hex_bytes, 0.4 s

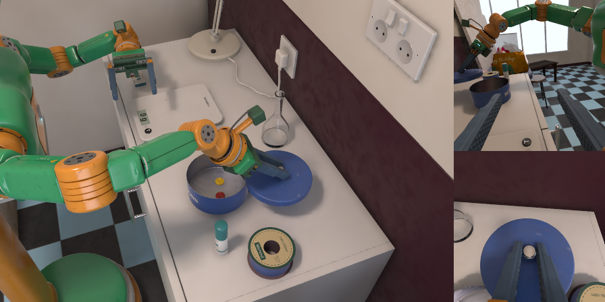R 107 662 565, 69 68 26, 34 1 -94, 19. L -221 644 793, 24 7 -97, -97 0 -24, 80. Camera 771, 0 73 68, 100 0 0

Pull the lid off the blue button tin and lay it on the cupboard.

6D88A9A9081880F80AFFF8017FE806800800800000
